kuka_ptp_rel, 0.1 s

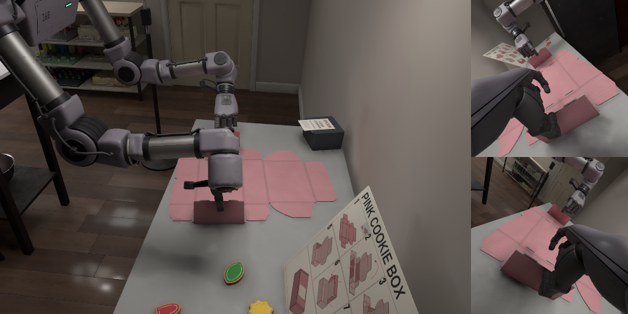R joints 22 5 75 50 -99 -89, 490 -176 869, -1 13 -99, -7 99 13, 27, tips 15 19 107, 24 77 109, 5 44 74, -11 40 66, -27 37 60. L joints 15 3 86 48 -95 -80, 469 157 871, 1 -13 -99, -6 99 -14, 25, tips 16 -20 107, 24 -77 110, 5 -44 74, -11 -40 66, -27 -38 59. Torso joints 646. Base. Camera 551 -922 1506, -2 83 -56, 100 4 2

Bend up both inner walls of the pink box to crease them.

R: GRIP(28.5)
L: GRIP(29.3)
L: SET_thumb({thumb_x -0.7, thumb_y 2.0, thumb_z 0.8})
